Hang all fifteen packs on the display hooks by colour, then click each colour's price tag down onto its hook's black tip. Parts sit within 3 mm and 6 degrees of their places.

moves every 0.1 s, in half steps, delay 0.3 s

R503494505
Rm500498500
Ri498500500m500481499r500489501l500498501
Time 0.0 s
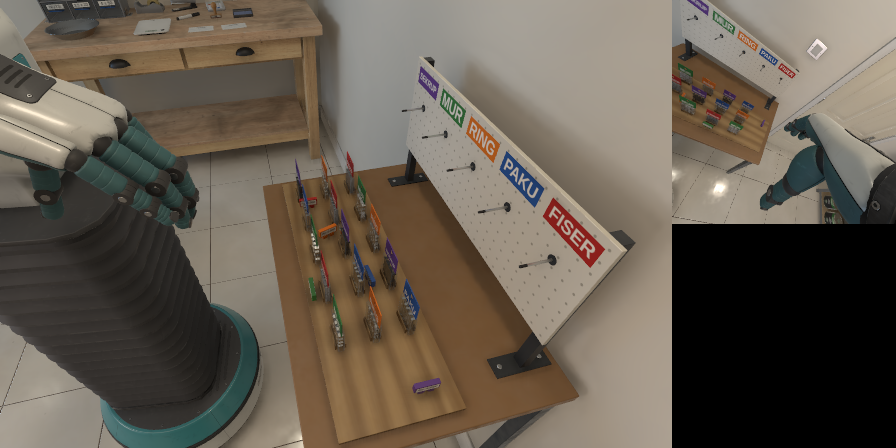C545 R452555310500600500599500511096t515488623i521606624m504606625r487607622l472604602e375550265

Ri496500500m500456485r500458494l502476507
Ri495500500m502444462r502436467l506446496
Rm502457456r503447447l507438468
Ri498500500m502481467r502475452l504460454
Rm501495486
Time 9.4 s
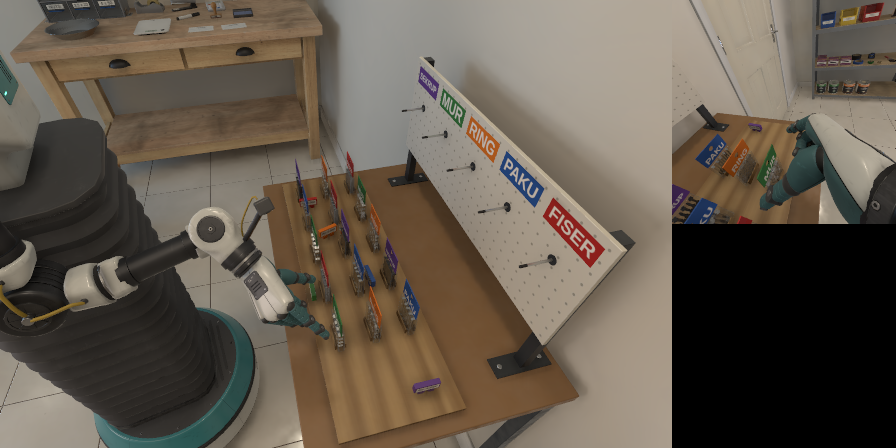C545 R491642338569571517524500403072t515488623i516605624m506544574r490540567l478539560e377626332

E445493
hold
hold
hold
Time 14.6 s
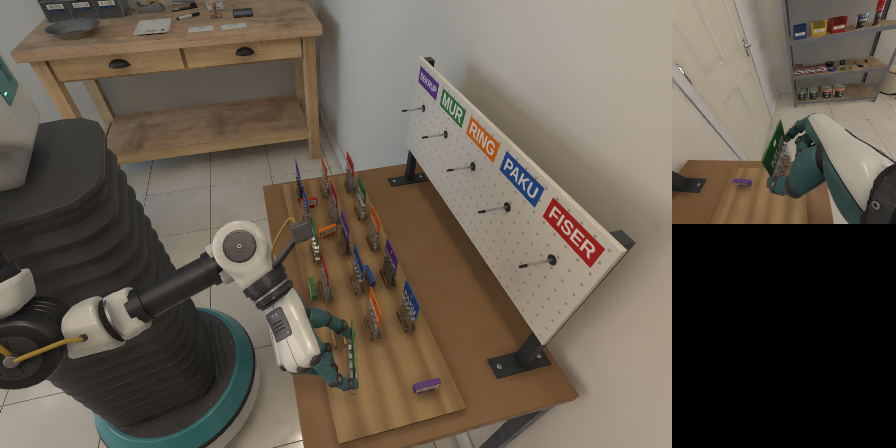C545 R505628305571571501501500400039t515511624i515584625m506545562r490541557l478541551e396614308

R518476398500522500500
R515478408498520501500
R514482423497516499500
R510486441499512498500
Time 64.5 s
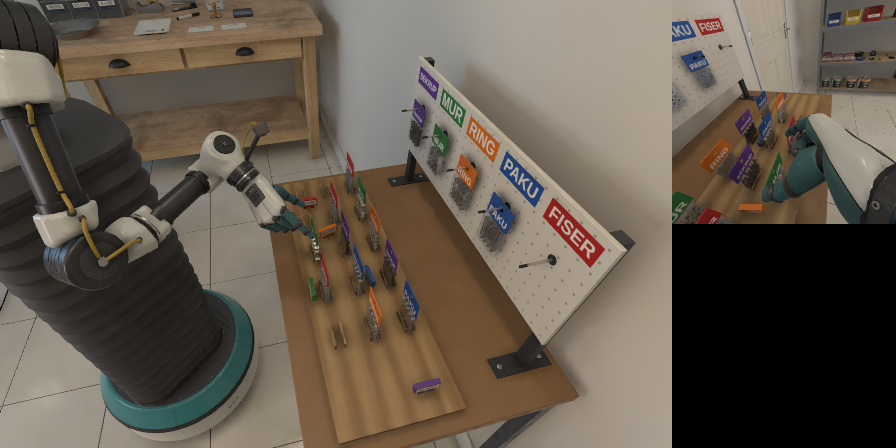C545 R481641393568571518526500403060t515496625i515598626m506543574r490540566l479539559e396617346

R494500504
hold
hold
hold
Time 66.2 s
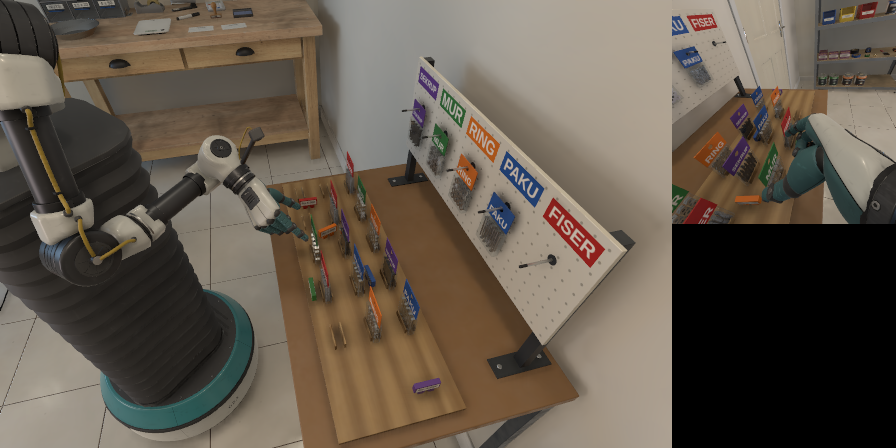C545 R479646394569571517524500403060t515496625i515598626m506543574r490540566l479539559e390620351

R512532504
R506518504
R502508504
R500502502
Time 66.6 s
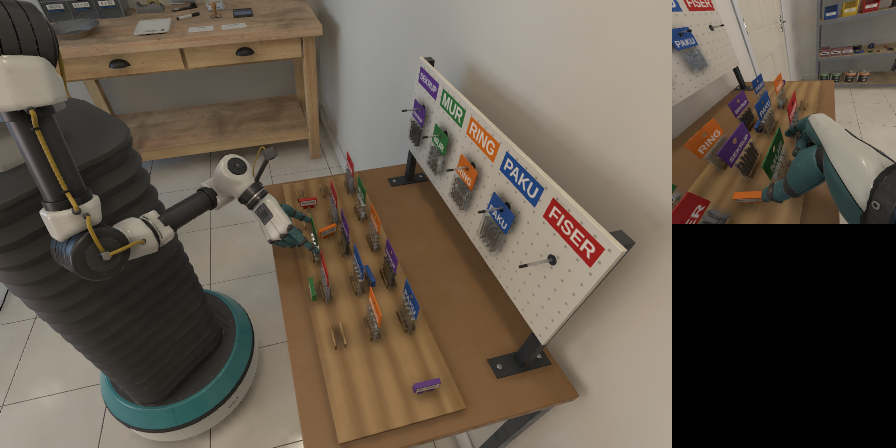C545 R484658396569570517524500403060t515496625i515598626m506543574r490540566l479539559e391621355

hold
R500498502
hold
hold
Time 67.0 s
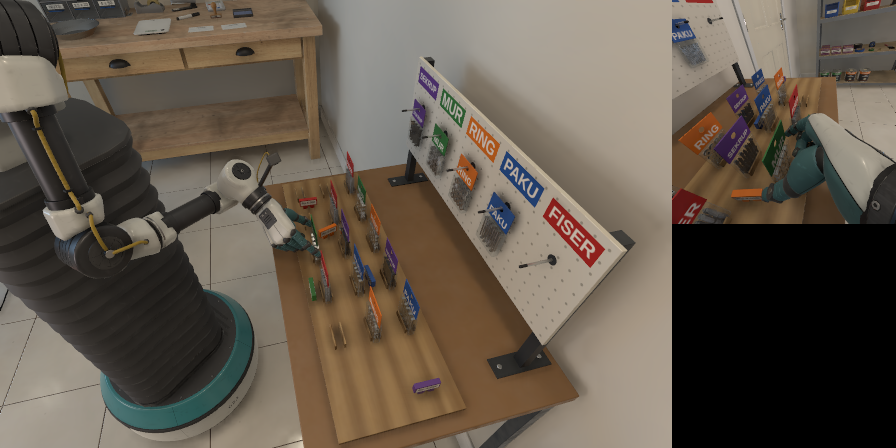C545 R485661396569570517524500403060t515496625i515598626m506543574r490540566l479539559e392622356

R500498500t500511500i500489500
R500500500
Rt500510499
Rt500509499i500492499
Rt500502500i500498500
Rt500510500i500491499m500500498r500501498l500501498
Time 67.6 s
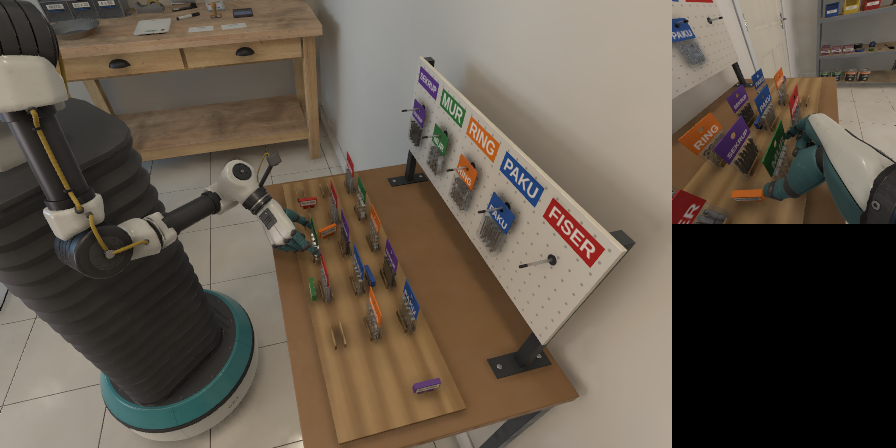C545 R485661396569570517524500403047t515504625i515589626m506543574r490540566l479539559e392622356

Rt501517499i501483499m500500497r500500497l501500497
R500496502t501522498i502479498m500500497
R500486502m500500497r500500497l501501497
R500472502t501523497i502477497m500500497r500500497l501500498
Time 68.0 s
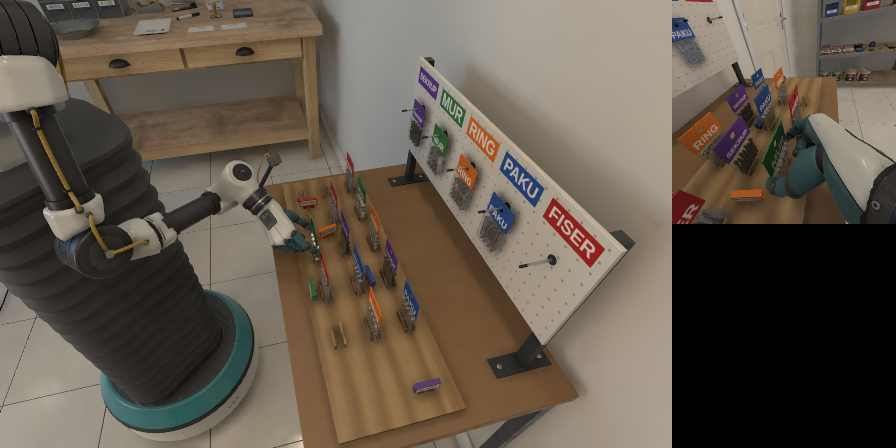C545 R485662396569571517524500403040t515509624i515584625m506544573r490540565l479539558e392622356

R498450502m500500497l500500498
R500430504m500500497r500500497l500500498
R512408508
R525398517t502523497m500500497r500501497l500501498
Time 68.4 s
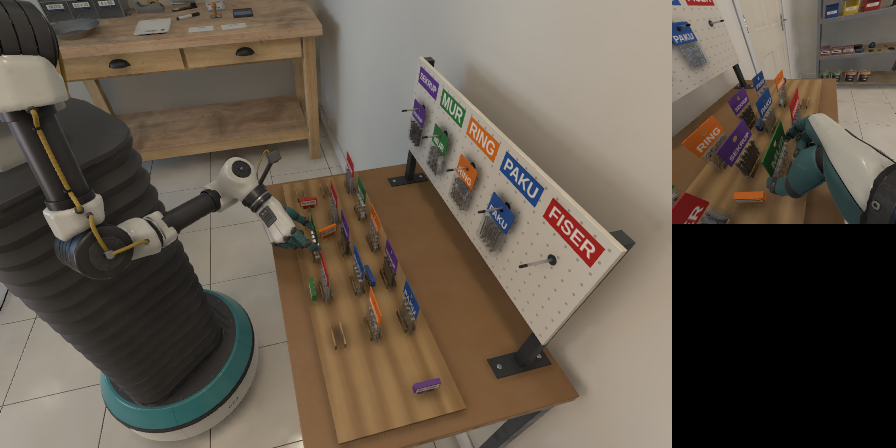C545 R486658396569571517524500403038t515510624i516583626m506544569r490540561l479540555e392621355

R547404528
R565418538m500500497l500501498
R582438547m500501498r499501499
R592454551
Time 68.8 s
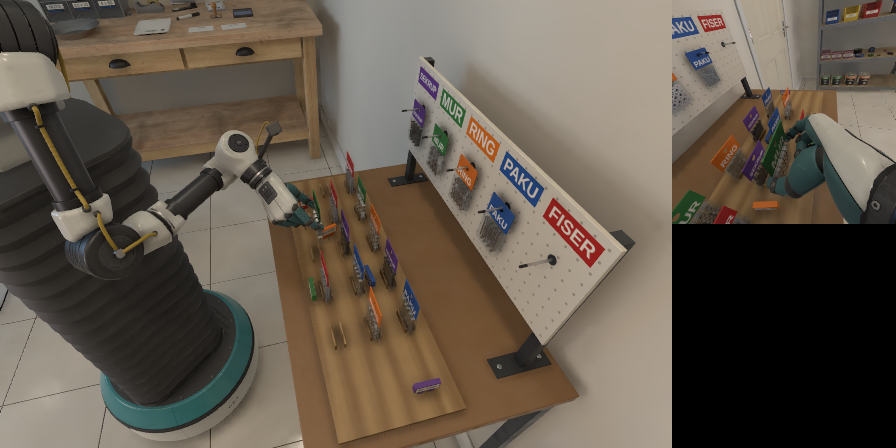C545 R489641397569570517524500403038t515510624i516583626m506544566r491540558l479540553e399620353

R596466552
R596472554t503523497r500502499l500501499
R596472554
R594474553
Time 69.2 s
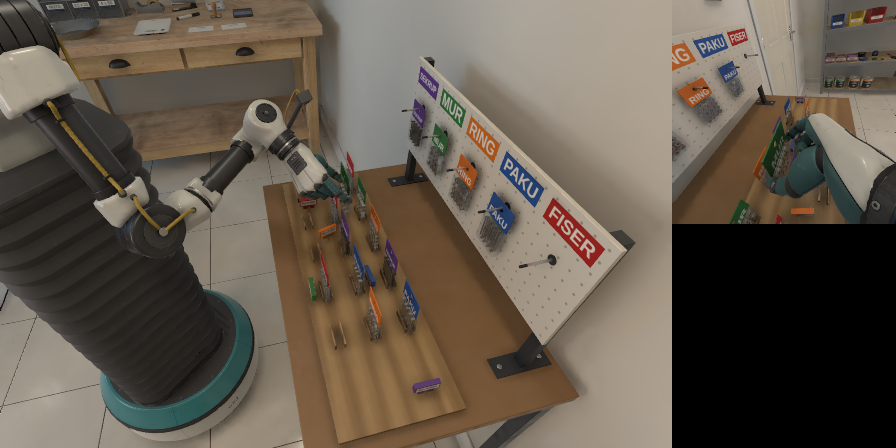C545 R506630406569571517524500403039t515510624i516583626m506544563r490541557l479541551e415619364

R590474549
R582476545
R567480538
R551484530
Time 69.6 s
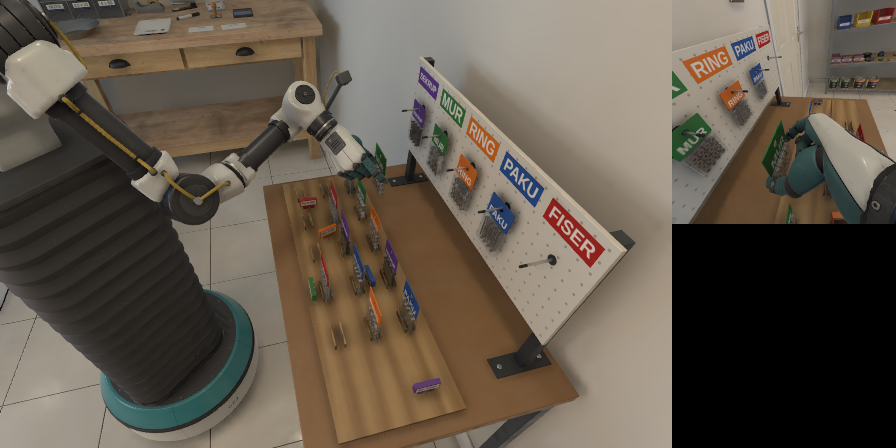C545 R526625417569571517524500403039t516510625i516583626m506545563r490543556l478542550e428615381

R535488521
R525488515
R514492509
R506494504
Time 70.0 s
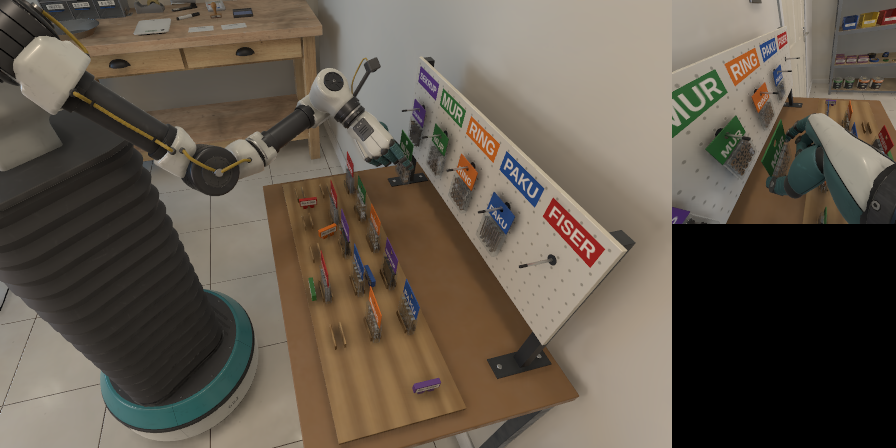C545 R539622424569571517524500403039t516510625i516583626m506545563r490543556l478542550e436608395

R500496502
hold
hold
hold
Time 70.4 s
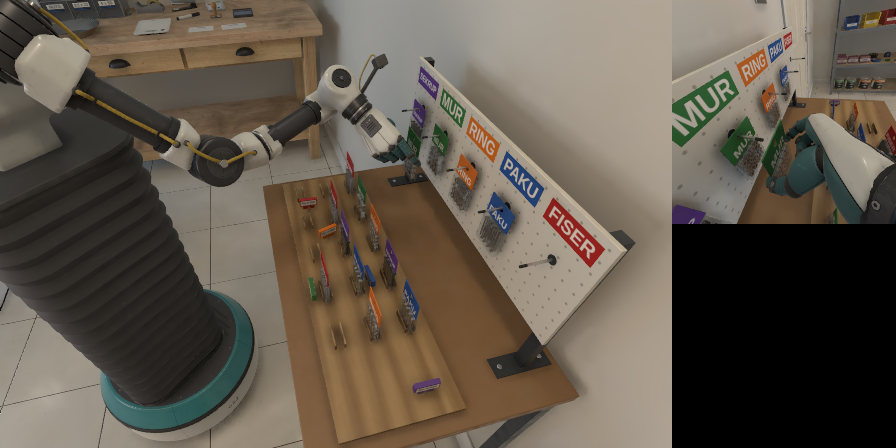C545 R542621426569571517524500403039t516510625i516583626m506545563r490543556l478542550e438606399

hold
hold
R494494496
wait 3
R506496502
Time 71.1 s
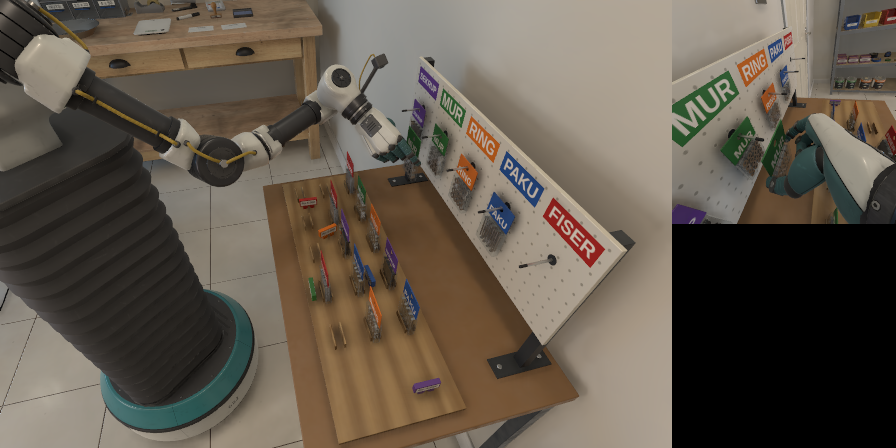C545 R542621425569571517524500403039t516510625i516583626m506545563r490543556l478542550e438606399

R516494505
R522494507
R524494505
R528496507500498500500
R530494507
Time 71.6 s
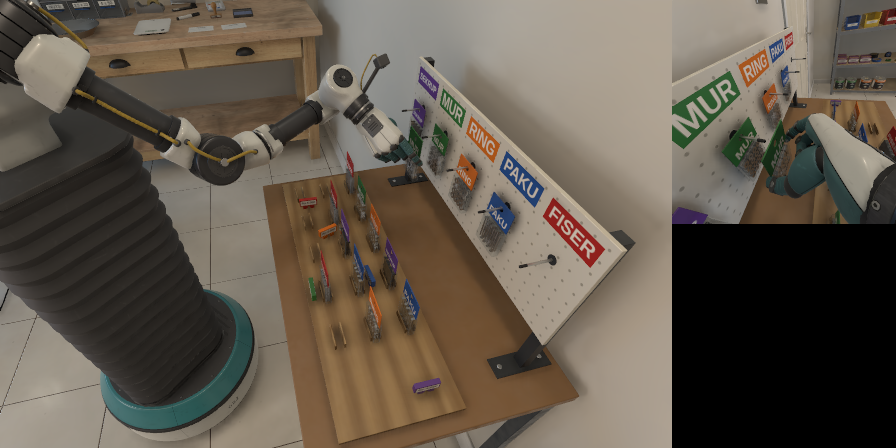C545 R544621426569571517524500403039t516510625i516583626m506545563r490543556l478542550e439605400

R530494507
R526494507
R518498505
R506500502
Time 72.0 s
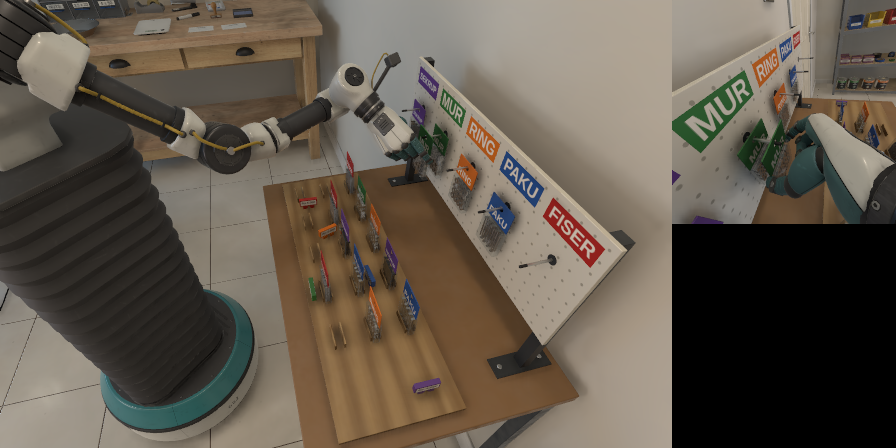C545 R550621427568571517525500403039t516510625i516583626m506545563r490543556l478542550e442600404

R500500500
hold
hold
hold
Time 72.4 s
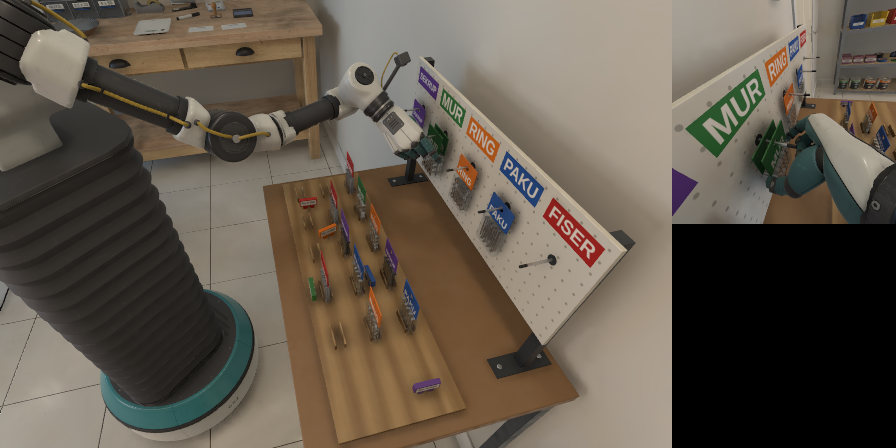C545 R554621428568571517525500403039t516510625i516583626m506545563r490543556l478542550e445596407

R496496500t500512499i500489499
Rt500499500i500499500
Rt500498500i500502500
Rt500496500i500504500
Rt500490500i500510500m500499503r500499502l500499501
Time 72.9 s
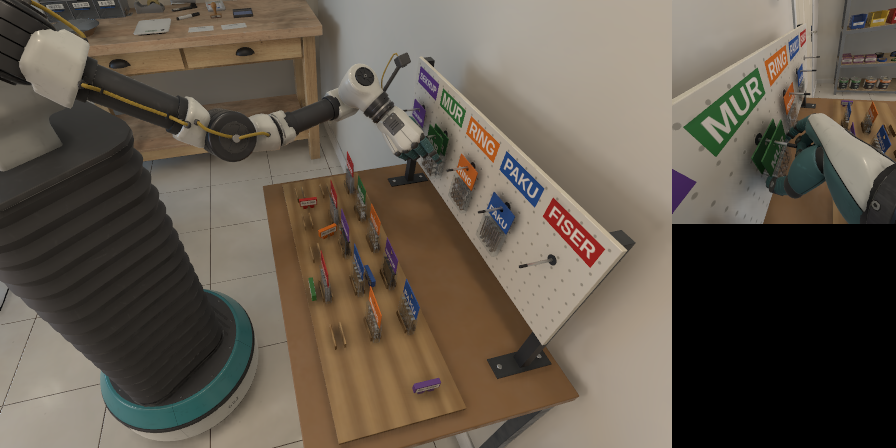C545 R554622428568571517525500403039t516510625i515584626m506545563r490543556l478542550e445596407

Rt500487500i500513500m500500506r500497503l501498505
R488496498t500490500i500509500m500498507r500499505l500499504
R476494495m500500506r500499503l501498504
R454494488m500500505r500500502l500499504
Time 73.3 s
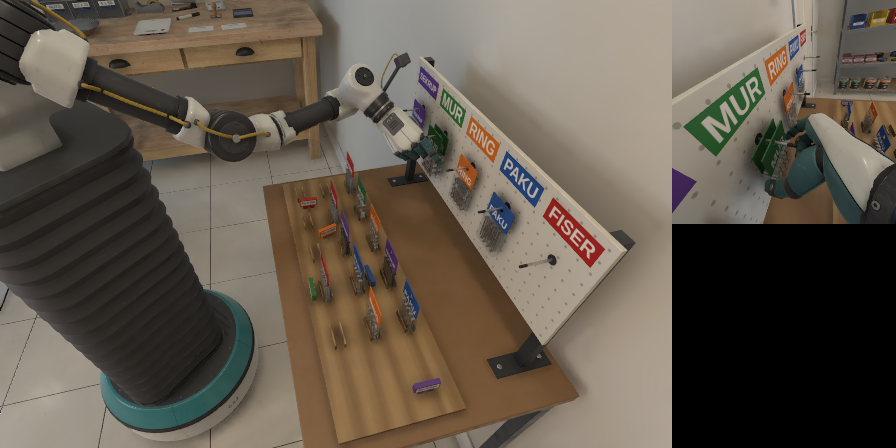C545 R554622428568571517525500403050t516503625i515591626m506544565r490542557l478541551e444596407

R435496484r500501504l501499504
R413500481m500500503r500500504l500500504
R401504482l500500502
R394516488m500500501l500500501
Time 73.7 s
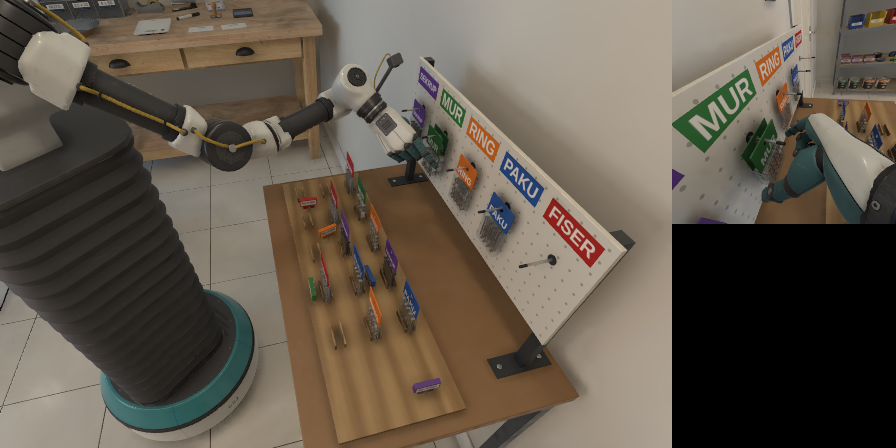C545 R549621427569571517525500403060t516495625i515598626m506544572r490541561l478539557e442600404

R394528494r500499501
R396536502r500499501
R398540506500502500500
R398542508r500500501
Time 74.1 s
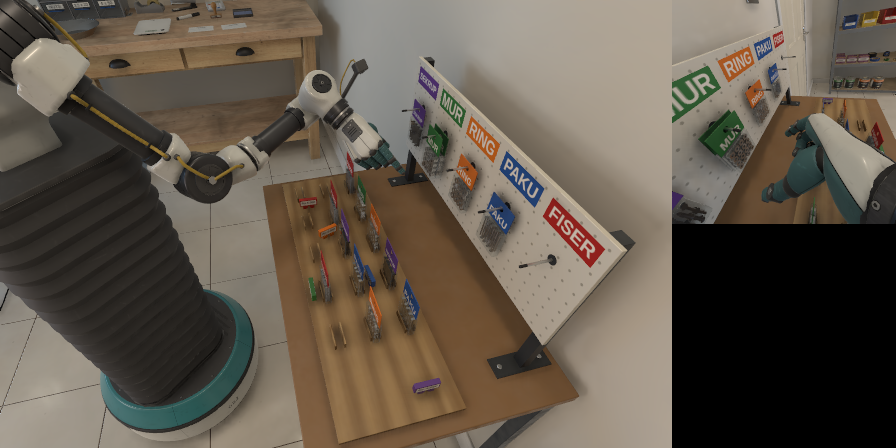C545 R529624424569571518525500403060t516495625i515598626m506543574r490541565l478539559e432611393

R400542506
R408536507
R418532505
R432528504
